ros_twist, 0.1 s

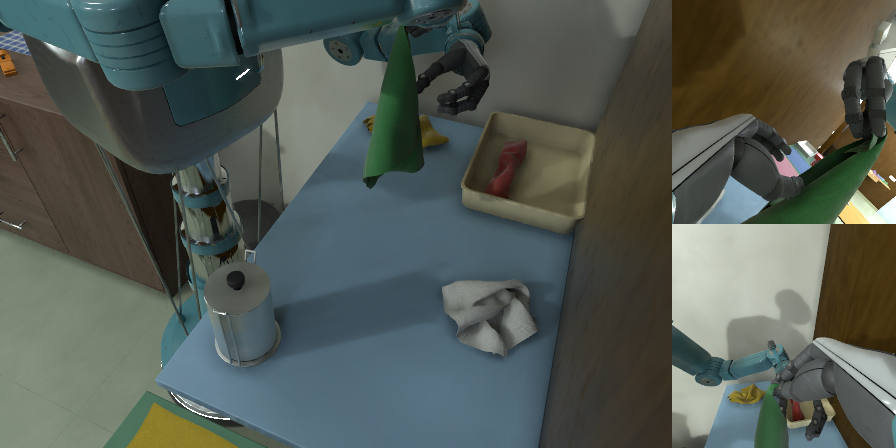R 427 121 1282, -59 29 -75, 26 95 16, 0, tips 13 46 124, 22 50 126, 4 48 126. L 460 143 1175, -21 -96 -17, -98 22 -1, 35, tips 15 -21 125, 21 -71 125, 4 -72 125. Base. Camera 791 -495 1582, -45 55 -70, 77 63 0

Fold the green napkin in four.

right_twist: {linear: {x: 0.000, y: 0.000, z: 0.000}, angular: {x: 0.00, y: 0.00, z: 0.00}}
right_gripper: {position: 0.000}
right_thumb: {thumb_x: 0.000, thumb_y: 0.000, thumb_z: 0.000}
right_index: {index_x: 0.000, index_y: 0.000, index_z: 0.000}
right_middle: {middle_x: 0.000, middle_y: 0.000, middle_z: 0.000}
left_twist: {linear: {x: -0.002, y: -0.033, z: -0.006}, angular: {x: 0.00, y: 0.00, z: 0.00}}
left_gripper: {position: 0.035}
left_thumb: {thumb_x: 0.000, thumb_y: 0.000, thumb_z: 0.000}
left_index: {index_x: 0.000, index_y: 0.000, index_z: 0.000}
left_middle: {middle_x: 0.000, middle_y: 0.000, middle_z: 0.000}
cmd_vel: {linear: {x: 0.000, y: 0.000}, angular: {z: 0.00}}
